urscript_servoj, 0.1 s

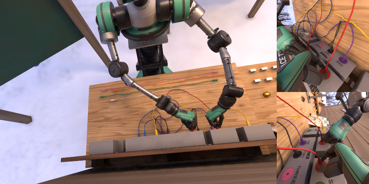R joints 67 -1 -67 54 61 -22 -57, 664 177 165, 74 18 -64, -1 96 27, 0, tips 17 37 123, 16 58 125, 7 45 63, -10 43 56, -22 41 51. L joints 54 42 -34 73 70 -64 -106, 667 308 165, 73 22 -64, 5 92 38, 0, tips 16 -37 124, 17 -59 125, 7 -45 63, -10 -43 56, -22 -42 51. Torso joints 290. Base. Camera 751 26 1021, -37 -14 -92, 8 98 -18
servoj([1.1669, -0.0092, -1.1655, 0.9361, 1.0716, -0.3768, -1.0026]) # right
rq_move(255) # right
set_thumb([0.017, 0.037, 0.123]) # right
set_index([0.016, 0.058, 0.125]) # right
set_middle([0.007, 0.045, 0.063]) # right
set_ring([-0.010, 0.043, 0.056]) # right
set_little([-0.022, 0.041, 0.051]) # right
servoj([0.9404, 0.7286, -0.5962, 1.2809, 1.2204, -1.1241, -1.8584]) # left
rq_move(255) # left
set_thumb([0.016, -0.037, 0.124]) # left
set_index([0.017, -0.059, 0.125]) # left
set_middle([0.007, -0.045, 0.063]) # left
set_ring([-0.010, -0.043, 0.056]) # left
set_little([-0.022, -0.042, 0.051]) # left
set_torso([0.290])
set_base([0.000, 0.000, 0.0000])

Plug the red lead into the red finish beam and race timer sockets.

servoj([1.1918, -0.0518, -1.1641, 0.8186, 1.2275, -0.3536, -1.1659]) # right
set_thumb([0.020, 0.071, 0.106]) # right
set_index([0.023, 0.024, 0.105]) # right
set_ring([-0.010, 0.043, 0.055]) # right
set_little([-0.021, 0.041, 0.052]) # right
servoj([0.9765, 0.6894, -0.6065, 1.2002, 1.2132, -1.1127, -1.8999]) # left
set_thumb([0.020, -0.072, 0.106]) # left
set_index([0.023, -0.024, 0.105]) # left
set_ring([-0.010, -0.043, 0.055]) # left
set_base([0.000, 0.000, 0.0003])
